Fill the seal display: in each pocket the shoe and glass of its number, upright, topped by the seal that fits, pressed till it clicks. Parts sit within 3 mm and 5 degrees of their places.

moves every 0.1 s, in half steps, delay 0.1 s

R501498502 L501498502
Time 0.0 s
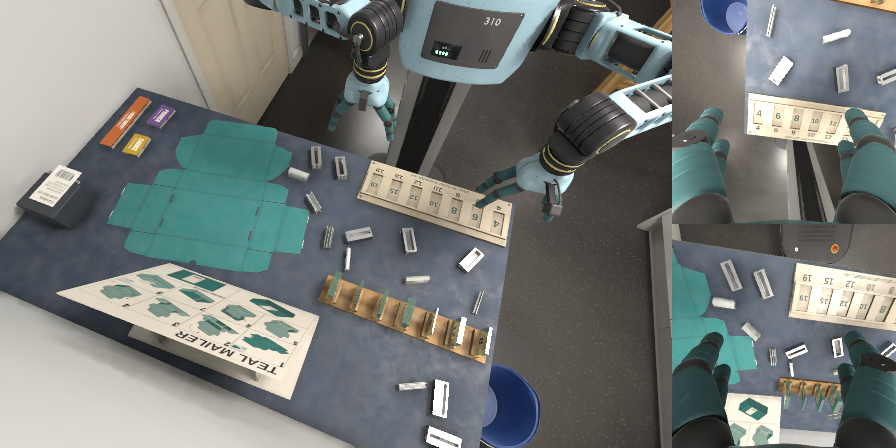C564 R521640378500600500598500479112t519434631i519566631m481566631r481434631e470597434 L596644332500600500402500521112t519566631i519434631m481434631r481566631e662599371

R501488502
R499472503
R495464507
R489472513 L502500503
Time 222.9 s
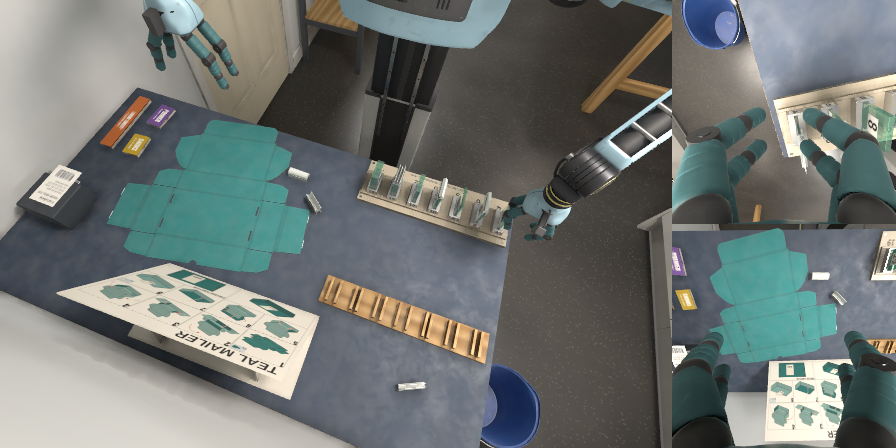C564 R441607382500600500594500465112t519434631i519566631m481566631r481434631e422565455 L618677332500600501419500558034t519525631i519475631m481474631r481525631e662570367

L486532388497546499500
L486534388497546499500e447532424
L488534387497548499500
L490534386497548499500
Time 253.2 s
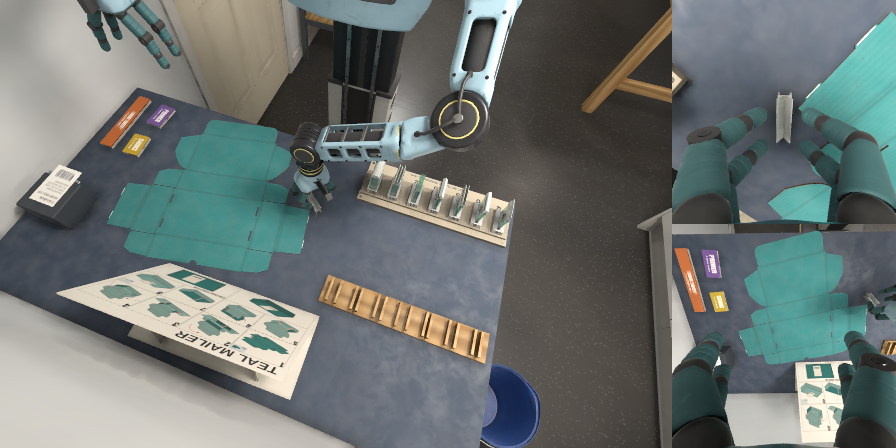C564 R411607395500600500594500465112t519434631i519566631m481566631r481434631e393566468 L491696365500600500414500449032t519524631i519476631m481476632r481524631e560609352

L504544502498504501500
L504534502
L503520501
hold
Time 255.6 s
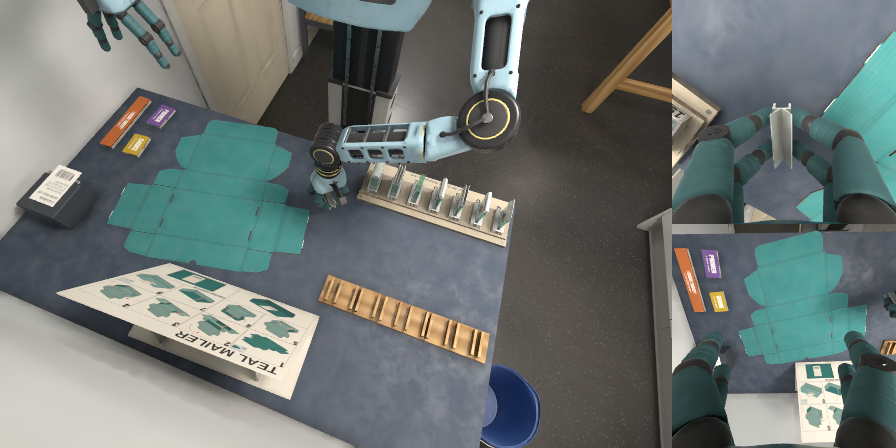C564 R411607395500600500594500465112t519434631i519566631m481566631r481434631e393566468 L504692361500600499407499464010t519511630i519485631m481486631r481513630e572603347

L629440488501548497500
L629442504501548497500
L629444523501548497500
L628450537502548499500
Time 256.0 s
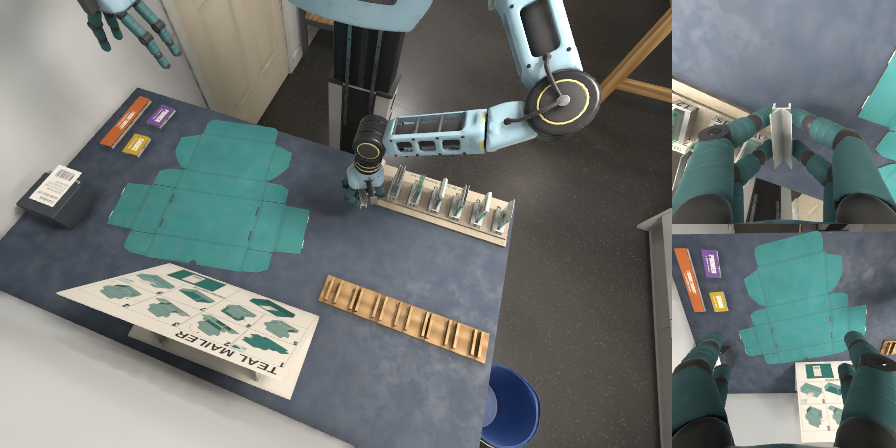C564 R411607395500600500594500465112t519434631i519566631m481566631r481434631e394566468 L529680359499600499400499495010t519511630i519485631m481486631r481513630e599589347

L626466543502548499500
L625482546502548499500
L621500546501542497500
L610510543501534497500
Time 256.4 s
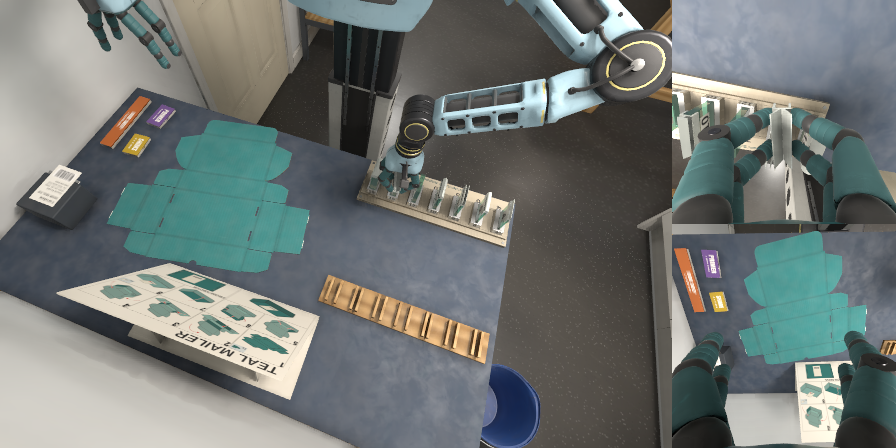C564 R411607395500600500594500465112t519434631i519566631m481566631r481434631e393566468 L547675364499600500402499519010t519511630i519485631m481486631r481513630e614583355

L583522533501522497500
L554528522
L527524510
hold
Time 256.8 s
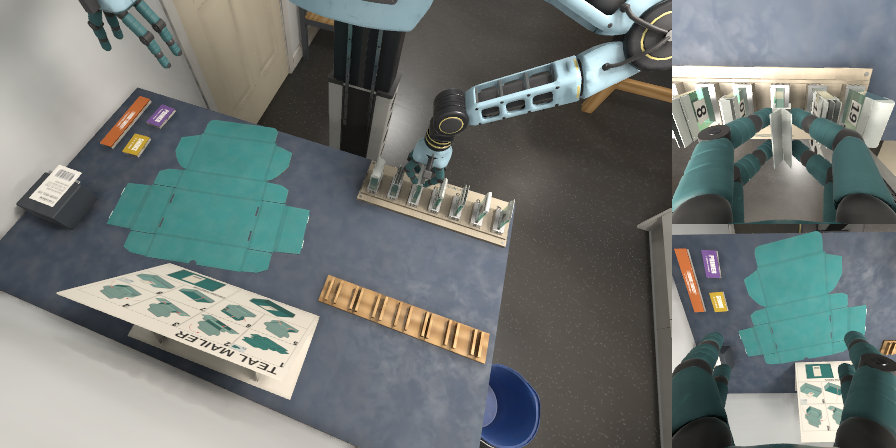C564 R412607395500600500594500465112t519434631i519566631m481566631r481434631e393566468 L563678370500600500406500535010t519511630i519485631m481486631r481513630e625579367

hold
hold
Lt500477487i500539473
hold
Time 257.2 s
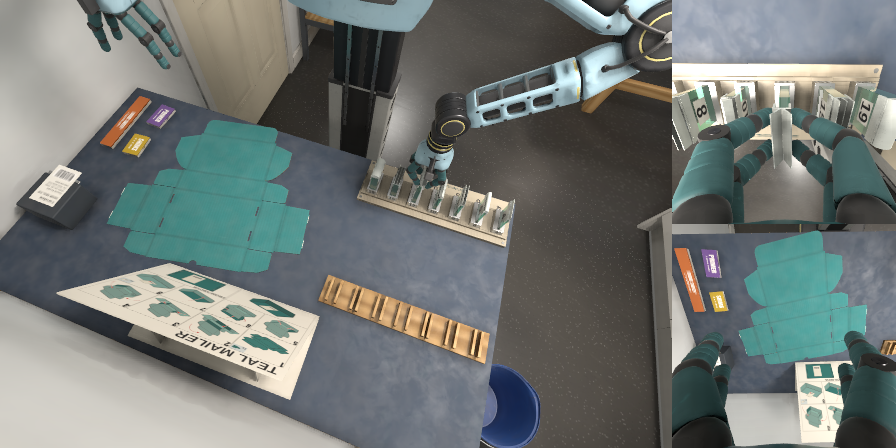C564 R411607395500600500594500465112t519434631i519566631m481566631r481434631e393566468 L564679371500600500406500535010t519511630i519485631m481486631r481513630e625579367

hold
L497508499499504498500
L496516498498506497500
L496518498498506497500
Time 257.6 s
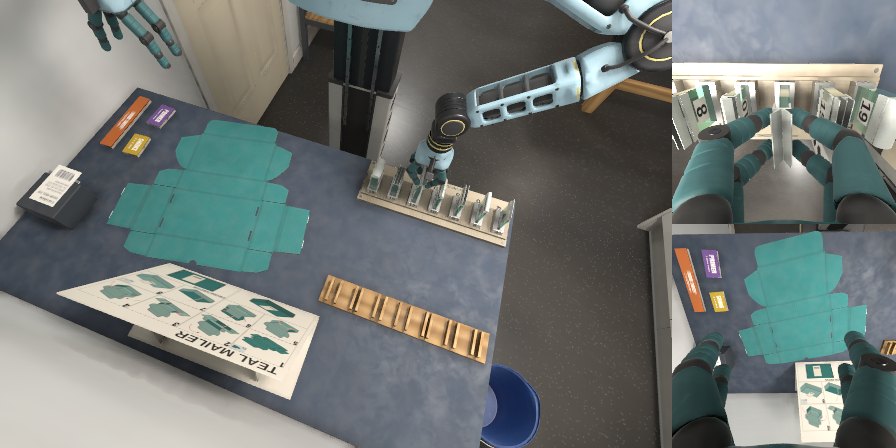C564 R411607395500600500594500465112t519434631i519566631m481566631r481434631e393566468 L564680371500600500407500536010t519511630i519485631m481486631r481513630e625579367

L497516499
L501516502
L502518503
hold
